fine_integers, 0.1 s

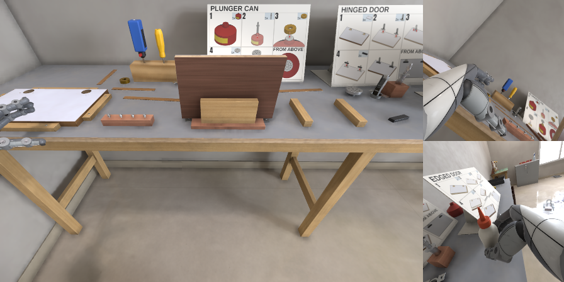R 683 -634 91, 77 -2 -64, -3 -100 0, 37, tips 14 22 134, 25 75 135, 7 76 136, -11 70 131. L 449 498 75, 71 -71 -3, -65 -64 -40, 104, tips 9 10 133, 25 -112 135, 7 -113 135, -11 -113 131. Base. Camera 137 11 332, 75 10 -65, 13 -99 0
68341,-63352,9064,28344,-351,13219,3699,1392,2223,13401,2489,7466,13544,657,7618,13570,-1114,6965,13145,44860,49756,7516,17218,-11689,19931,10370,877,990,13309,2491,-11248,13484,650,-11253,13532,-1137,-11319,13130,0,0,0

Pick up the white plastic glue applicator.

67477,-63290,12055,28336,-332,13222,2237,1591,4967,12651,2343,5911,13093,663,6561,13216,-1110,6631,13049,44814,49781,7520,17201,-11684,19948,10370,877,986,13311,2492,-11248,13484,651,-11251,13532,-1137,-11319,13130,-6,-4,1
